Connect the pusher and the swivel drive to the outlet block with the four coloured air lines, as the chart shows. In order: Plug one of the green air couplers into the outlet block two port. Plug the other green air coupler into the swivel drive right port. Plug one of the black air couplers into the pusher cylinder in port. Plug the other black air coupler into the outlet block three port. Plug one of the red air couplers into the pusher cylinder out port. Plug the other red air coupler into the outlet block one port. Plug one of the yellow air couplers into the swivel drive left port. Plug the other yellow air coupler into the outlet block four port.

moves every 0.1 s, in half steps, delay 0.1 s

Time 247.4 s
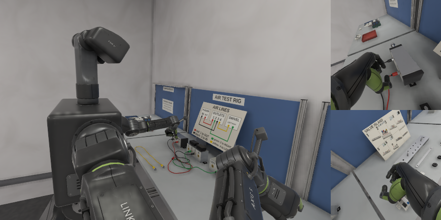C511 R576578353531565570580521444012t517528606i517566608m506544574r490540566l479539559e505549269 L522613563531593521545505411012t517472606i518434607m506456574r490459565l478461559e449579500

L427450464490526475500r500501501e367500533
L414442457487530470500
L419442456487530470500
L437454465490526475500
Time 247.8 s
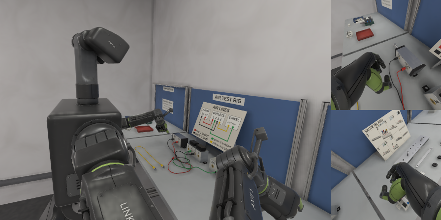C511 R575578353531565570580521444012t517528606i517566608m506544574r490540566l479539559e505549269 L506601553551585508527492404012t517472606i518434607m506456574r490460566l478460559e419579507

L453468475491520481500e413446508
L458474479492516483500e422438506
L458472479492516483500e431458494
L457472474492518483500e444502479
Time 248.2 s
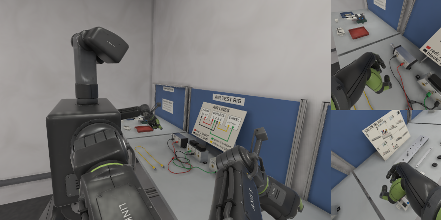C511 R576578353531565570580521444012t517528606i517566608m506544574r490540566l479539559e505550269 L497593547563577496512485402012t517472606i518434607m506456574r490460566l478460559e396568508

L455468476492518483500e457544466
L454470477494516484500e473564460
L461472483496514484500e482552466
L470480490497510489500
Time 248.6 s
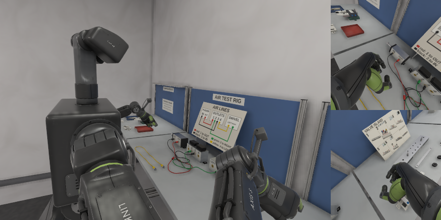C511 R575578353531565570580521444012t517528606i517566608m506544574r490540566l479539559e505550269 L488585541571569485498480402012t517472606i518434607m506456574r490460566l478460559e385576501

L481490495498506493500
hold
L497504503498502499500
L499504504
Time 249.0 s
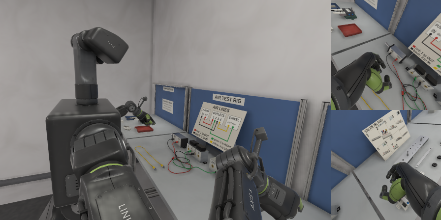C511 R575578353531565569580521444012t517528606i517566608m506544574r490540566l479539559e505550269 L485583539573565481493479402012t517472606i518434607m506456574r490460566l478460559e383581497

hold
hold
B500503500
B500508500
B500515500
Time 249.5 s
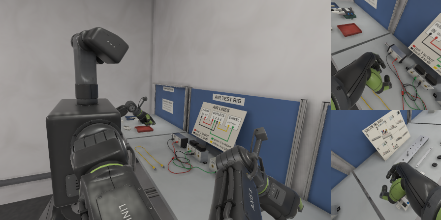C511 R575578353531565570580521444012t517528606i517566608m506544574r490540566l479539559e505550269 L485583539573565481493479402012t517472606i518434607m506456574r490460566l478460559e383581497

B500522500
B500528500
B499535500
B499541500
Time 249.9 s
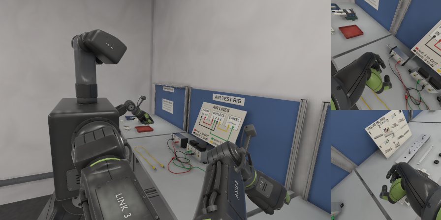C511 R571578361531565570580521444012t517528606i517566608m506544574r490540566l479539559e501551277 L481583547573565481493479402012t517472606i518434607m506456574r490460566l478460559e379581505

B499546500
B500550501
B499555501
B499559500
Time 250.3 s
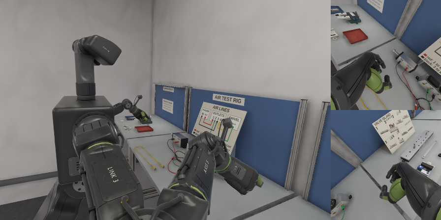C511 R563578378531565570580521444012t517528606i517566608m506544574r490540566l479539559e493551295 L472583565573565481493479402012t517472606i518434607m506456574r490460566l478460559e371581522

B499563500
B499567501
B499573500
R509508488 B500571500
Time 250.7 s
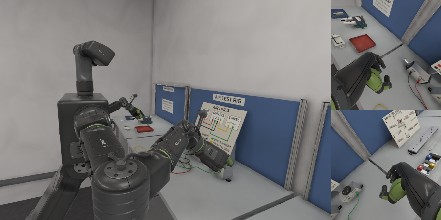C511 R551577405531565569581520444012t517528606i517566608m506544574r490540566l479539559e481548318 L459584590573565480493478403012t517472606i518434607m506456574r490460566l478460559e359581546

R505508483 B500568500
R498504485 B499567501
R496502491500500500500 B499567501
B499567500
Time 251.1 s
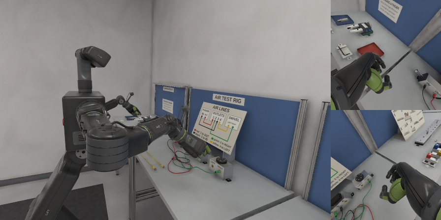C511 R539578430531565569580521444012t517528606i517566608m506544574r490540566l479539559e466541344 L447583616573565480493479402012t517472606i518434607m506456574r490460566l478460559e346580574

B499565500
B499563500
B499559501
B499556500
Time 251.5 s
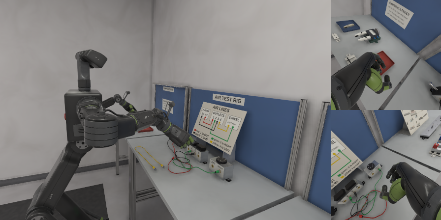C511 R525578456531565569580521444012t517528606i517566608m506544574r490540566l479539559e454541370 L434583642573565480493479403012t517472606i518434607m506456574r490460566l478460559e333580599

B499551500
B500546500
B500541501
B500536500
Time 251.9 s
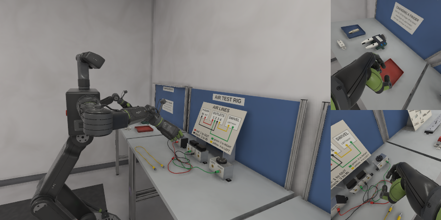C511 R516578476531565569580521444012t517528606i517566608m506544574r490540566l479539559e444541390 L424583662573565480493479403012t517472606i518434607m506456574r490460566l478460559e323580619

B499529500
B499523500
B500516500
B500509500
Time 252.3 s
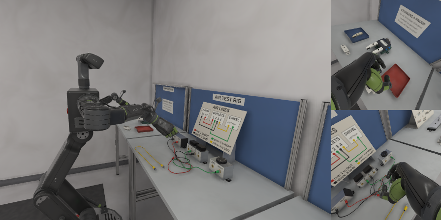C511 R510578489531565569580521444012t517528606i517566608m506544574r490540566l479539559e438541402 L418584674573565480493479403012t517472606i518434607m506456574r490460566l478460559e317580631

hold
hold
R499502496
hold
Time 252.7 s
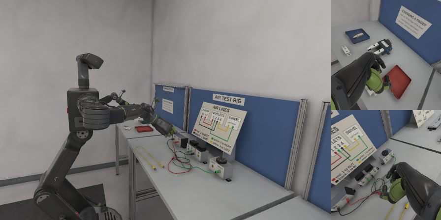C511 R509578490531565569580521444012t517528606i517566608m506544574r490540566l479539559e437540404 L418583676573565481493479402012t517472606i518434607m506456574r490460566l478460559e316580633

hold
hold
hold
hold
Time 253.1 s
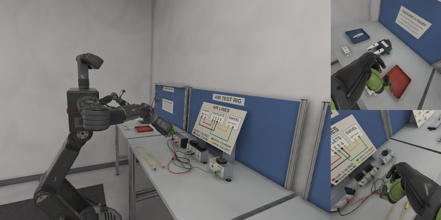C511 R509578490531565569580521444012t517528606i517566608m506544574r490540566l479539559e437541404 L417583676573565481493479403012t517472606i518434607m506456574r490460566l478460559e316580633

hold
R499514502498498499500
R500532508495494497500
R500560515489490493500
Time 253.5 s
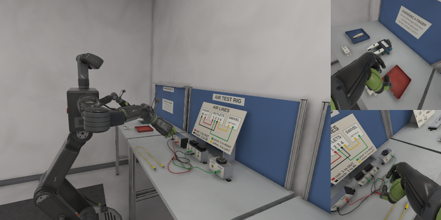C511 R509580491530566569581520445012t517528606i517566608m506544574r490540566l479539559e437542404 L417583676573565481493479402012t517472606i518434607m506456574r490460566l478460559e316580633

R501586521486486490500
R503604528482482489500
R504612532478480490500
R509608537475482493500e513598545
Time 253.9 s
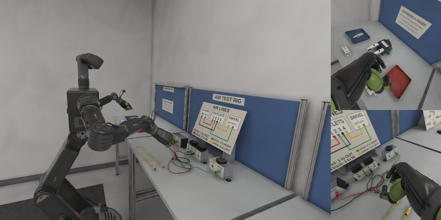C511 R510598496528571564588508453012t517528606i517566608m506544574r490540566l479539559e439561407 L417583676573565481493479403012t517472606i518434607m506456574r490460566l478460559e316580633

R513600543471488499500e524588558
R516586548469494506500e534582575
R518570548468498512500e540568583
R514550539475498510500
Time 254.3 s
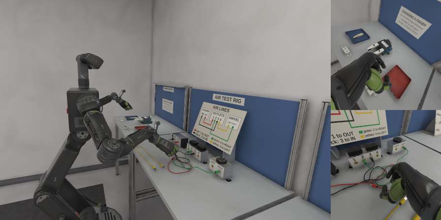C511 R513618505522584550592500460012t517528606i517566608m506544574r490540566l479539559e443581420 L418583676573565481493479402012t517472606i518434607m506456574r490460566l478460559e316580633

R510530525484500506500
R504514509491500504500
R499504502498500501500
hold
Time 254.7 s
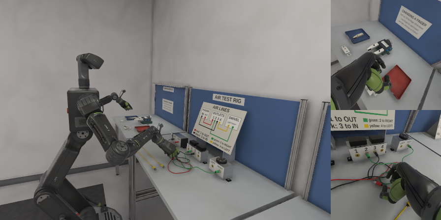C511 R515624510517590540592500460012t517528606i517566608m506544574r490540566l479539559e448588431 L418583676573565481493479403012t517472606i518434607m506456574r490460566l478460559e316580633

hold
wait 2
R501502496
R503504497
hold
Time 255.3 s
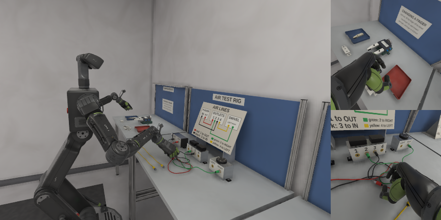C511 R515624510517590540592500460012t517528606i517566608m506544574r490540566l479539559e448588431 L418583676573565481493479403012t517472606i518434607m506456574r490460566l478460559e316580633

hold
R499500498
hold
R495506495
R489516489500502500500
R482530483
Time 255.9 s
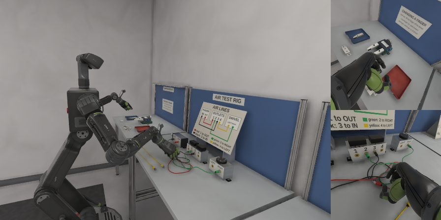C511 R515625509517590540592500460012t517528606i517566608m506544574r490540566l479539559e448588431 L418583676573565481493479403012t517472606i518434607m506456574r490460566l478460559e316580633

R480540482500504500500
R485540486
R491534494
R498524499
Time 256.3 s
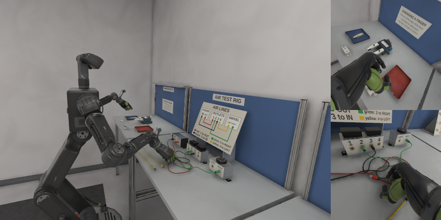C511 R512632506518590540591500458012t517528606i517566608m506544574r490540566l479539559e445589428 L417583676573565481493479403012t517472606i518434607m506456574r490460566l478460559e316580633

R502512507
R507504512
R508504517
R509504519
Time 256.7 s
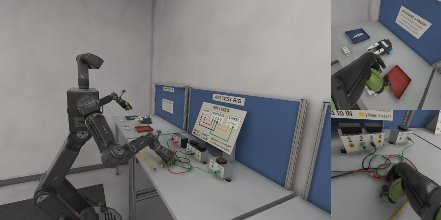C511 R512634508518590540591500458012t517528606i518566607m506544574r490540566l479539559e444591430 L417583676573565481493479403012t517472606i518434607m506456574r490460566l478460559e316580633

R512504518
R515504514
R515504512
R515504514e515498514
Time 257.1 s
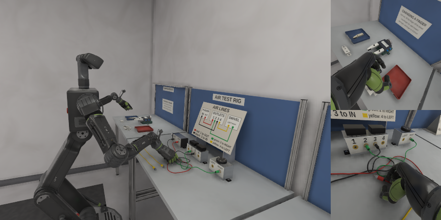C511 R515634511518590540591500458012t517528606i518566607m506544574r490540566l479539559e446593434 L417583676573565481493479403012t517472606i518434607m506456574r490460566l478460559e316580633

R512504516
R510504511i499501501
R505506505
hold
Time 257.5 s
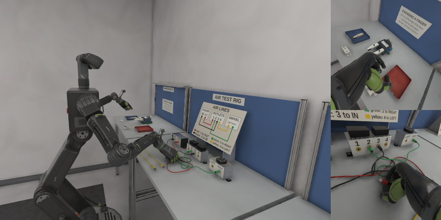C511 R517634515518590540591500458012t517528606i518566607m506544574r490540566l479539559e448593438 L417583676573565481493479403012t517472606i518434607m506456574r490460566l478460559e316580633

hold
Rt500505500i500496501
hold
Ri500495500
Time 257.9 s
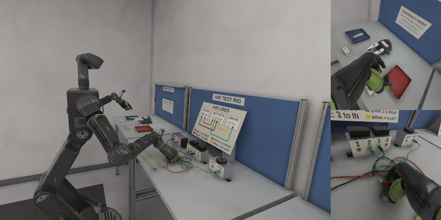C511 R518634515519590540591500458011t517528606i517565608m506544574r490540566l479539559e449594438 L417583676573565481493479403012t517472606i518434607m506456574r490460566l478460559e316580633

Ri500495500
Rt500501500i501495500
Rt500501500i500495500
Rt500502500i500495500
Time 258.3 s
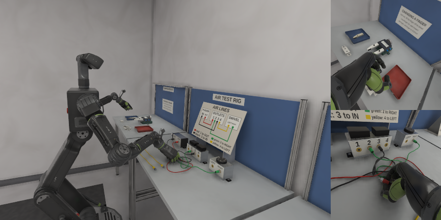C511 R518634515519590540591500458004t517533606i518561608m506543574r490540566l479539559e449593438 L417583676573565481493479403012t517472606i518434607m506456574r490460566l478460559e316580633

Rt500498500i500499500
Rt501503499i501496498m500500499
Rt501507497i502492496m500500497r500500497l500500498
Rt501511495i502489494l501500497
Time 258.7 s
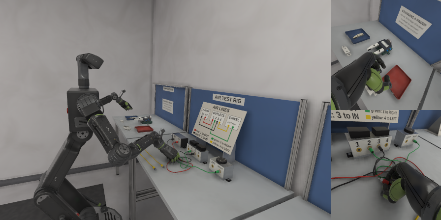C511 R518634515519590540591500458004t517532606i518559608m506543574r490540566l479539559e449593438 L417583676573565481493479403012t517472606i518434607m506456574r490460566l478460559e316580633

Rm500500497
Rm500500497r500500497l501501497
Ri502491496m500500497
Rm500500497r500500497l500500498
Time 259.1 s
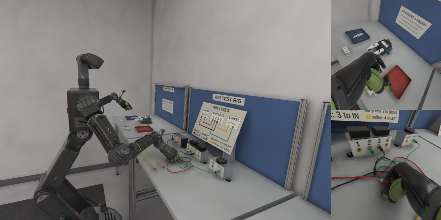C511 R518634515519590540591500458000t517535605i519557607m506544570r490540562l479539556e449594438 L418583676573565481493479403012t517472606i518434607m506456574r490460566l478460559e316580633

R496504499m500500497r500500497l500500498
R498490499
R500474500501500498500t502509496i501490495m500500497r500501497l500501498
R501448502504508493500t501508497i500491496m500500497l500501498
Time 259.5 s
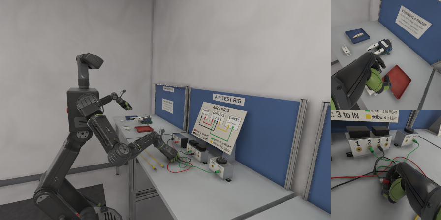C511 R518634515518590540591500458000t517535606i520557608m506544566r490540559l479540553e449593438 L417583676573565481493479403012t517472606i518434607m506456574r490460566l478460559e316580633

R500432506509518488500t501505498i500494497
R499434512516528479500t501504498i500495498m500501498r499501499l500501499
R499446518519536474500t501505497i501494497
R505464526517544474500t501507497r499501499e502534563
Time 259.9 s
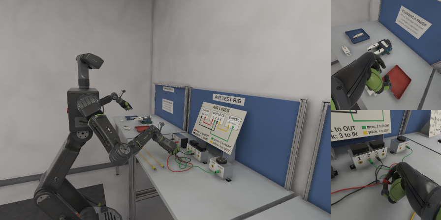C511 R518620517531585543585495447001t517534606i518557608m506544563r490541557l478541551e449594440 L417583676573565481493479403012t517472606i518434607m506456574r490460566l478460559e316580633

R514480533512548478500t501508497i501492496m500501500r500501499e510532587
R533506540496546493500t502509496i502491495e524522618
R548530544483544508500t502508497i502492496e535502640
R553544543476538519500t502509496
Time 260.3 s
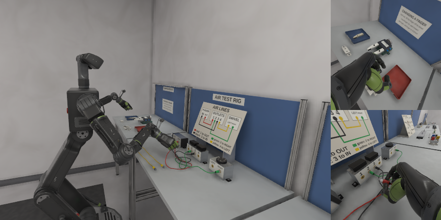C511 R523616523555576533561490422001t517535606i518557608m506545563r490542556l478542551e451601458 L417583676573565481493479402012t517472606i518434607m506456574r490460566l478460559e316580633

R549546534475528522500t501510495i501491495r500501500
R536536522480518520500i501490494
R520522511488512513500
R508510502t502510495
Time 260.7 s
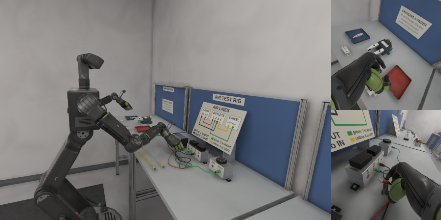C511 R533624531549587508545483412001t517535606i518557608m506545563r490543556l478542551e457596484 L418584676573565481493479403012t517472606i518434607m506456574r490460566l478460559e316580633

Rt502509496i502491496
Rt501506498i501494498
Rt501505498i501495498
R501502498
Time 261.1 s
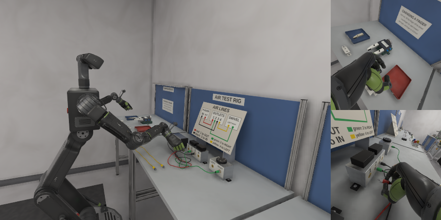C511 R534625531546589505543483411001t517535606i519557608m506545563r490543556l478542551e457595487 L417583676573565481493479403012t517472606i518434607m506456574r490460566l478460559e316580633

R504502499500504500500
R510500503501506498500
R519500507501508498500
R525502509502506499500
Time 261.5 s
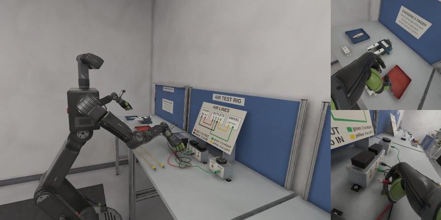C511 R535625532547588504541482410002t517534606i519557609m506545563r490543556l478542551e458594489 L417583676573565481493479403012t517472606i518434607m506456574r490460566l478460559e316580633

R523500508502504499500
R517500505
R514500504
R510500503500500500500
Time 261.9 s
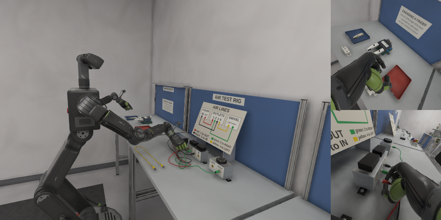C511 R540625534548588503538483409002t517534606i519557609m506545563r490543556l478542551e459590495 L418583676573565481493479403012t517472606i518434607m506456574r490460566l478460559e316580633

R506500502
Rt502507497i501493496
Rt502508497
Rt502509496i501492495
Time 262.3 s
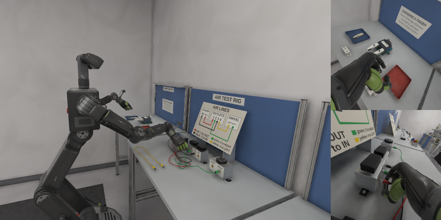C511 R541625535548588503538483409002t516534606i519557608m506545563r490543556l478542551e459589496 L417583676573565481493479403012t517472606i518434607m506456574r490460566l478460559e316580633

Rt502511495i502489494
R504500501t503517491i503484490m500500501
R505500503t504520489i504482488
R507498506
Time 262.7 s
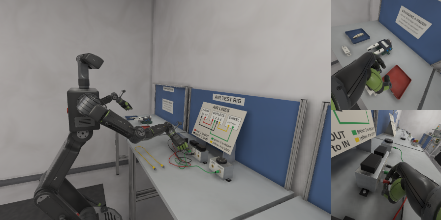C511 R541625535547588503538483409001t516535606i518557608m506545563r490543556l478542551e460588497 L417583676573565481493479403012t517472606i518434607m506456574r490460566l478460559e316580633

R510498509
R511498511m500500499
R513496512
R512494509
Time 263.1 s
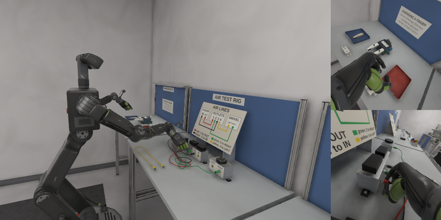C511 R542625535547588502537482409000t514536606i518557608m506545563r490543556l478542551e460587499 L417583676573565481493479403012t517472606i518434607m506456574r490460566l478460559e316580633

R512494509
R508498510
R506500510
R506500508
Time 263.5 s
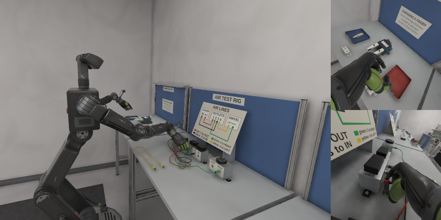C511 R543625536547588502537482409000t514536606i518557608m506545563r490543556l478542551e460586500 L417583676573565481493479403012t517472606i518434607m506456574r490460566l478460559e316580633

R507500506
R503500503
R500500500
R499500498
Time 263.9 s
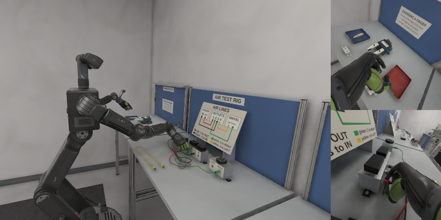C511 R543625536548588503537483409000t515536606i518557608m506545563r490543556l478542551e460586500 L417583676573565481493479403012t517472606i518434607m506456574r490460566l478460559e316580633

R497500497
hold
hold
Rt504514492i503486492
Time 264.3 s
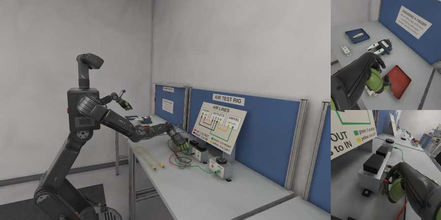C511 R543625535548588503538483409000t516536606i519557608m506545563r490543556l478542551e460587498 L418583676573565481493479403012t517472606i518434607m506456574r490460566l478460559e316580633

Rt501505498i501495498
Rt500499500i500501500
Rt500497500i500503500
Rt500495500i500504499
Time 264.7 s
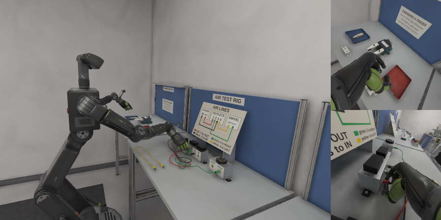C511 R542625536548588503538483409002t516534606i518558608m506545563r490543556l478542551e460587498 L417583676573565481493479403012t517472606i518434607m506456574r490460566l478460559e316580633

Rt501493499i499509499m500499505r500498503l500499501
Rt501494501m500498507r500499503l501498505
Rt501497500i499505500m500499508r500498506l500499504
R499500496i499503501m500500506l500499503
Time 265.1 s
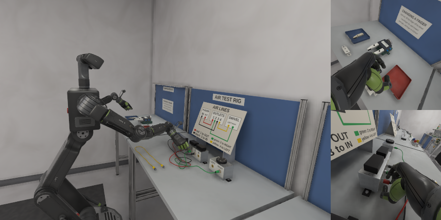C511 R542625536548588503538483409012t516527606i518566607m506544568r490542559l479540554e460587498 L417583676573565481493479403012t517472606i518434607m506456574r490460566l478460559e316580633

R495490495t501501500m500500505l500500502
R487474494r500500502
R473452491504496499500i500499500r500500502l500500502e508508463
R461434483508492500500r500500502
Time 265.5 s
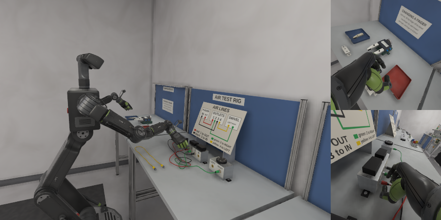C511 R541621535548588503538483409013t517528606i517568608m506543574r490541563l478540557e460588497 L418583676573565481493479403012t517472606i518434607m506456574r490460566l478460559e316580633

R452434471515484500500r500500502l500500502
R446440461521478497500
R440440455523474498500r500500502l501500501
R430432450528470497500r500499501l501500501e482520396
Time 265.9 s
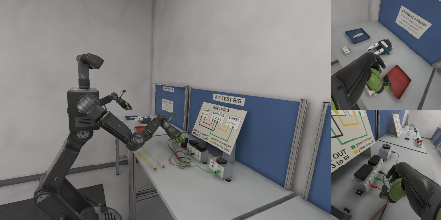C511 R530607529547586520549493413012t517528607i517567608m506543574r490541565l478540559e460593480 L417583676573565481493479403012t517472606i518434607m506456574r490460566l478460559e316580633

R424424445533468499500e477512391
R421420440535466499500l500499501
R422422442533466499500
R429430448530468498500
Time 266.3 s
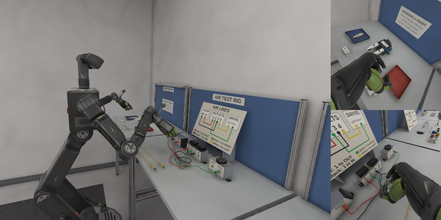C511 R514590518540577550568511428012t517528607i517566608m506543574r490540566l479539560e454597457 L417583676573565481493479403012t517472606i518434607m506456574r490460566l478460559e316580633

R441440457526472496500
R459458468519480499500
R474476481513488499500
R488490491506494500500
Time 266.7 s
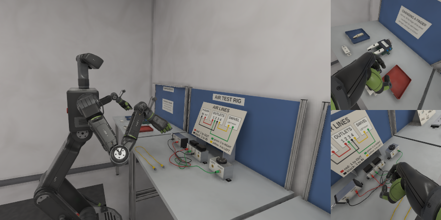C511 R502579511531567568580520443012t517528607i517566608m506543574r490540566l478539560e447598443 L417583676573565481493479403012t517472606i518434607m506456574r490460566l478460559e316580633

hold
hold
hold
B500498500
B500493500
